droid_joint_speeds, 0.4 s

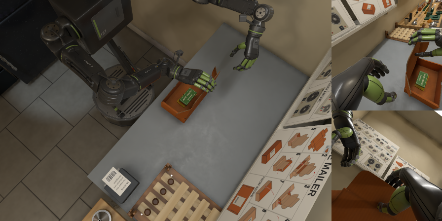R joints 90 6 -116 93 -16 -81 118, 607 89 1068, 86 19 -47, 46 10 88, 52, tips 15 14 125, 21 80 125, 4 80 125, -13 81 121, -28 83 109. L joints 82 34 -52 41 97 -87 -22, 622 261 1080, -28 -32 -90, -80 60 3, 52, tips 15 -13 125, 21 -80 126, 4 -80 125, -13 -81 122, -27 -83 109. Torso joints 449. Base. Camera 721 -373 1982, -19 26 -95, 76 65 3

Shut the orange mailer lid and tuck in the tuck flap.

[0.00, 0.00, 0.00, 0.00, 0.00, 0.00, 0.01, 0.46, 0.000, 0.000, 0.000, 0.000, 0.000, 0.000, 0.000, 0.000, 0.000, 0.000, 0.000, 0.000, 0.000, 0.000, 0.000, 0.00, -0.01, 0.00, 0.00, -0.01, 0.00, 0.01, 0.46, 0.000, 0.000, 0.000, 0.000, 0.000, 0.000, 0.000, 0.000, 0.000, 0.000, 0.000, 0.000, 0.000, 0.000, 0.000, 0.001, 0.000, 0.000, 0.000]
